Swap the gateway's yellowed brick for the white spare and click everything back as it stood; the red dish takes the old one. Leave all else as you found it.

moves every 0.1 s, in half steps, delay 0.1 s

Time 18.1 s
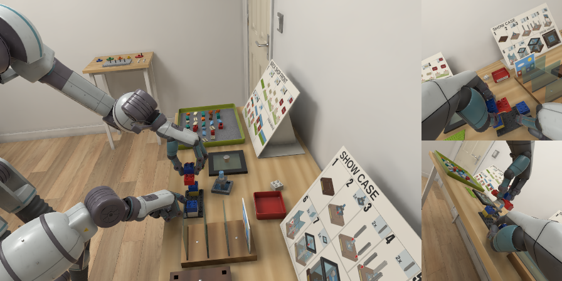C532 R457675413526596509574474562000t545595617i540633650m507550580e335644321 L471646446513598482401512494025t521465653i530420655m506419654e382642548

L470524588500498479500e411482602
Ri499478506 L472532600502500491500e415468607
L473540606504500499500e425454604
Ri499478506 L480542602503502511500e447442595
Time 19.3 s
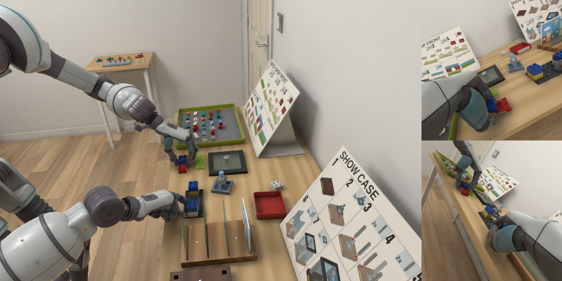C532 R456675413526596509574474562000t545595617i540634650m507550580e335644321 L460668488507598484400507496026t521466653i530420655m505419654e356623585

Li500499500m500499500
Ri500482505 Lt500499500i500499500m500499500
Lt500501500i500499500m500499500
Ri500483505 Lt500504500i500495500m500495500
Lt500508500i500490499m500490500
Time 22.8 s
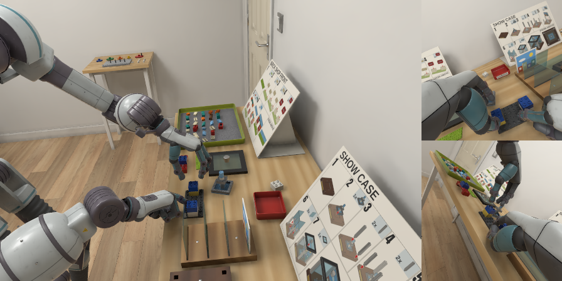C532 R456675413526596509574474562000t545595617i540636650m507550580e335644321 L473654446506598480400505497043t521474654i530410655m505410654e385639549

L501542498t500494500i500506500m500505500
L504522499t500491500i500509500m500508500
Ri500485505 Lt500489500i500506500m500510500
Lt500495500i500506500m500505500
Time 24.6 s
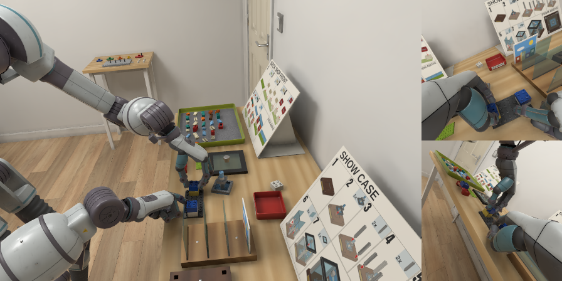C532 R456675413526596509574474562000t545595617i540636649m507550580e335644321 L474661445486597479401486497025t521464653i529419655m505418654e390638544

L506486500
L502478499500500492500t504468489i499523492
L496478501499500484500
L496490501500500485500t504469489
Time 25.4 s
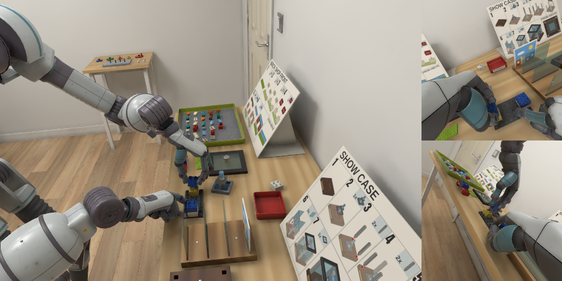C532 R456675413526596509574474562000t545595617i540636649m507550580e335644321 L474657445491597479401490497025t521465653i531420655m506418654e390638545

L493466531500498494500e493484533
L482486560500498485500
L473532577501498483500
L472570573501498483500
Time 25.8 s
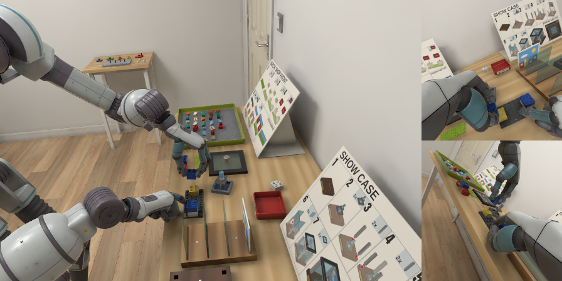C532 R456675413526596509574474562000t545595617i541636649m507550580e335644321 L472652450496598479400495496025t522465653i531420655m506418654e387636552

Ri499485506 L481578554500498485500
L489566526500498492500t505467488i498523492
L498546509t504474492i499518494m500508497
Ri501487504 L504526499t501491498i500506498m500503499
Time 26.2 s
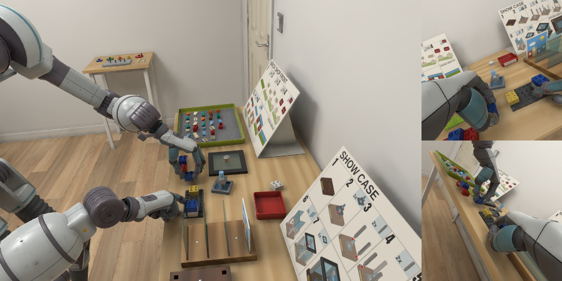C532 R456675413526596509574474562000t545595617i540636650m507550580e335644321 L468666462506598479400506495025t522465653i530419655m506419654e370638563

Ri500485505 L504516499t500501500i501500500m500499500
Li500499500
Ri500488504 L502506501i500499500m500499500
Lt500501500m500499500
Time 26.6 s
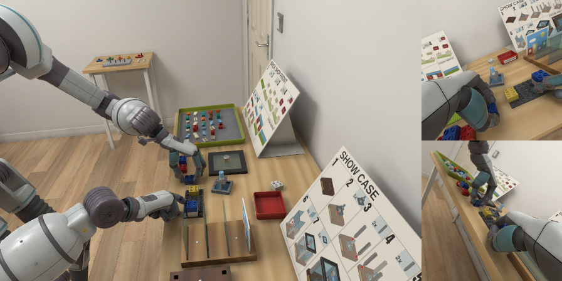C532 R456675413526596509574474562000t545595617i540636650m507550580e335644321 L468668462506598480400505495029t522467653i531417655m506417654e370638563

Ri501488504 Lt500503500i500498500m500497500
Ri501488504 L504504499t500507500i500494500m500493500
L504500499t500508500i500492500m500493500
L505476494t500505500i499495500m500496500e517492501
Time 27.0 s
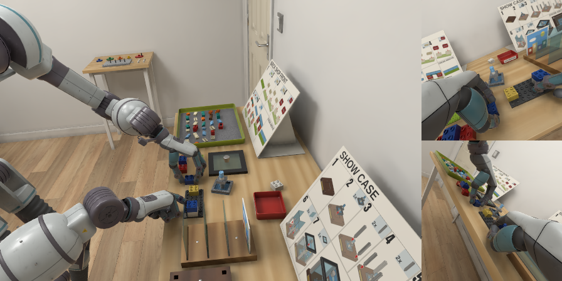C532 R456675413526596509574474562000t545595617i540636650m507550580e335644321 L468669462506598480400505495038t522471653i531413655m506412654e370638563

Ri501488503 L507446488502500499500t500501500
L517430466506502500500
L524432441509502502500
L528454427511502501500
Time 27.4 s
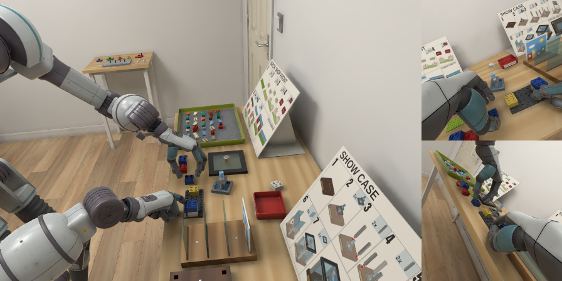C532 R456675413526596509574474562000t545595617i540637649m507550580e335644321 L469658458507598482400506496044t522474653i530410655m506410654e379638557

Ri500487505 L527478429511502501500e566504428
Ri500486505 L517498453509502502500
L509500483
hold
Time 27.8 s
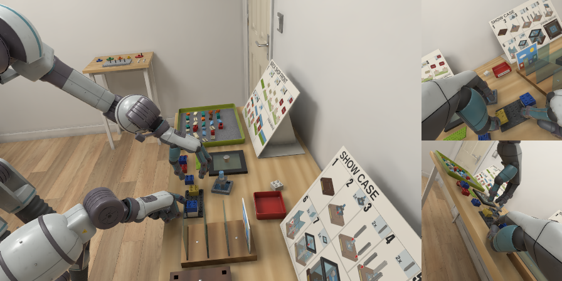C532 R456675413526596510574474562000t545595617i541637649m507550580e335644320 L473653446506599489400505497044t522474653i530410655m506410654e389638546

hold
Ri500485505
L503514497
L502536493
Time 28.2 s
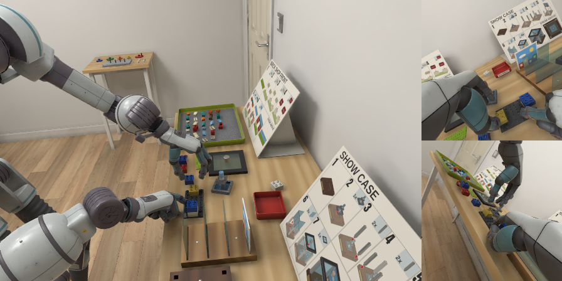C532 R456675413526596509574474562000t545595617i540637649m507550580e335644321 L473653446506599488400506497044t522474653i530410655m506410654e388638547

L499556490
L500564494
Ri500485505 L501552498t500496500i500504500m500503500
L504534499t500493500i500508500m500506500
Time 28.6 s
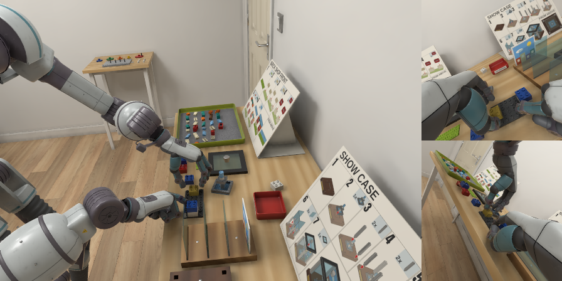C532 R456675413526596510574474562000t545595617i540637649m507550580e335644321 L473663445506599488400505497043t522474653i530410655m506410654e384641546

Ri500484505 L502516499t500490500i500510500m500509500
Lt500490500i500506500m500511500
L502504501t500496500i500501500m500501500
Lt500497499i500506499m500501499
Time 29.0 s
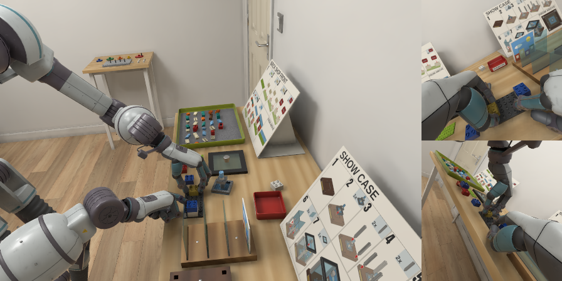C532 R456675413526596510574474562000t545595617i540637649m507550580e335644321 L473666445506599488400506497028t522466654i530417655m506417655e383642546

Lt501482494i500515495m500506497
Lt503469489i500524492m500512496
Lt504465486i499527490m500513495
Lt504465486i499527490m500514495
Ri500484506 L506502500500502508500
L511500501498500515500e524490495
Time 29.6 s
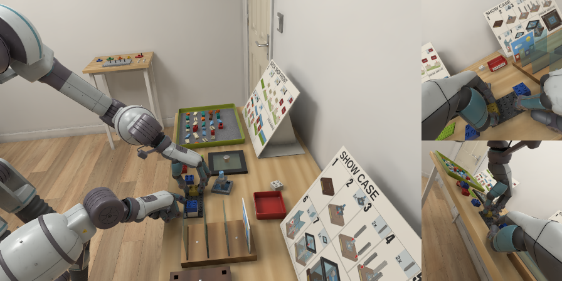C532 R456675413526596510574474562000t545595617i540637649m507550580e335644321 L473666445504599488400504497025t522463653i530418655m506418654e384642545

L513498500500500521500
L511496501500500521500
Ri500486505 L511494501501500516500
Ri500486504 L508490500500500513500t503466487i499524492m501511496
